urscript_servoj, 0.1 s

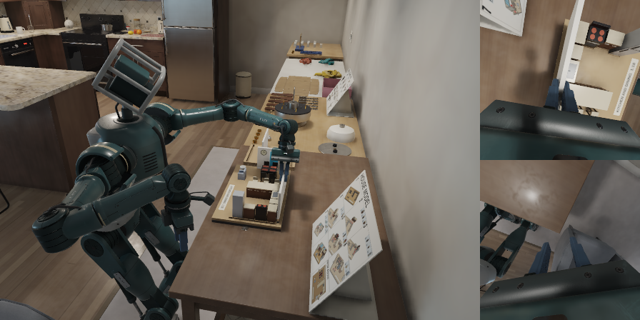R joints 109 81 -91 119 -78 104 3, 351 -357 188, 0 1 -100, 61 -79 -1, 39. L joints 97 30 -96 63 -69 80 121, 591 160 134, 1 -30 -95, -100 0 -1, 7. Torso joints 373. Base. Camera 669 -1097 855, -18 87 -46, 98 21 1
servoj([1.8950, 1.4071, -1.5823, 2.0855, -1.3625, 1.8084, 0.0478]) # right
rq_move(165) # right
servoj([1.6890, 0.5285, -1.6772, 1.1037, -1.2010, 1.4032, 2.1186]) # left
rq_move(238) # left
set_torso([0.373])
set_base([0.000, 0.000, 0.0000])

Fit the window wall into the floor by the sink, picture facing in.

servoj([1.6795, 0.5321, -1.6778, 1.1059, -1.2024, 1.3935, 2.1137]) # left
rq_move(244) # left
set_base([0.000, 0.000, 0.0001])
